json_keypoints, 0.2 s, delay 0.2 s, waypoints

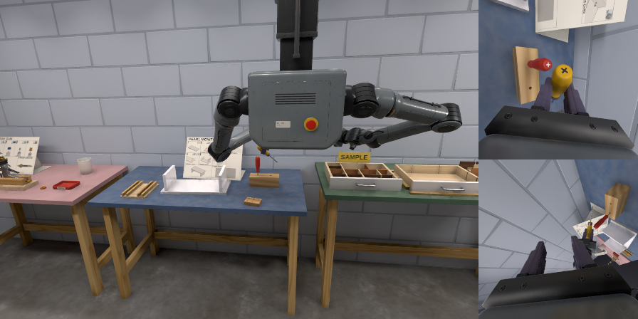R 481 -178 364, 77 61 -18, -47 36 -81, 50. L 604 169 242, 60 26 -76, 80 -16 58, 26. Base. Camera -1058 20 748, 93 17 -32, 17 -98 -4
{"right": {"points": [388.0, -250.8, 385.7, 497.2, -190.2, 392.1, 464.2, -165.3, 335.5]}, "left": {"points": [532.1, 137.8, 333.4, 622.1, 165.5, 255.5, 585.0, 172.8, 228.9]}, "base": [0.0, 0.0, 0.000]}

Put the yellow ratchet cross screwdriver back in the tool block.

{"right": {"points": [388.6, -251.3, 386.5, 497.7, -190.6, 392.8, 464.7, -165.8, 336.3]}, "left": {"points": [530.1, 113.1, 323.0, 612.1, 146.9, 241.4, 596.7, 155.5, 232.0]}, "base": [0.1, 0.1, 0.001]}
